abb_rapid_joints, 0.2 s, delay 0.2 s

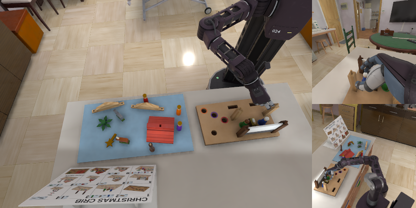R joints 88 50 -92 99 106 -35 33, 530 -52 898, -24 62 -75, 94 35 -1, 34, tips 13 16 104, 20 63 106, 5 62 105, -8 33 55, -18 33 48. Torso joints 542. Base. Camera 1023 -386 1597, -45 -19 -87, -27 96 -7
MoveAbsJ [87.8,49.8,-92.4,98.6,106.0,-35.4,33.1], vmax, fine, tool0;
g_MoveTo 33.7;
Set_thumb [12.8,16.2,104.2];
Set_index [20.0,62.7,105.7];
Set_middle [4.8,62.3,105.2];
Set_ring [-8.1,33.1,54.8];
Set_little [-18.2,33.0,48.4];
Set_torso [541.8];
Set_base [0.0,0.0,0.0];

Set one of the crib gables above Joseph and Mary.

MoveAbsJ [92.9,58.7,-95.0,97.9,103.5,-43.1,26.3], vmax, fine, tool0;
g_MoveTo 33.4;
Set_thumb [12.6,15.9,104.2];
Set_index [20.7,62.9,105.7];
Set_middle [4.9,62.2,105.1];
Set_ring [-8.1,33.1,55.0];
Set_little [-17.3,33.0,50.0];
Set_base [0.1,0.0,0.0];
